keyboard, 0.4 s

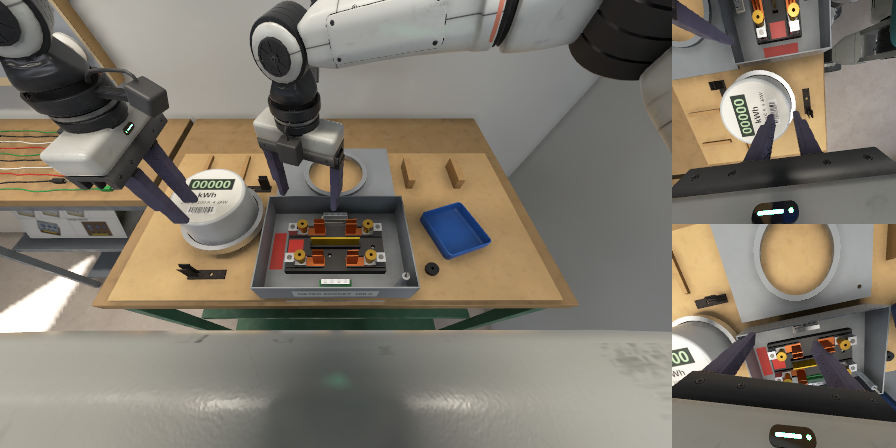R -57 361 301, -1 100 0, 94 1 -34, 105. L -264 310 234, 0 100 1, -1 1 -100, 34. Base. Head 0 57. Camera 474, 0 84 54, 100 0 0

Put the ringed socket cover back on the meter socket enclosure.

R> d23 w60 q42
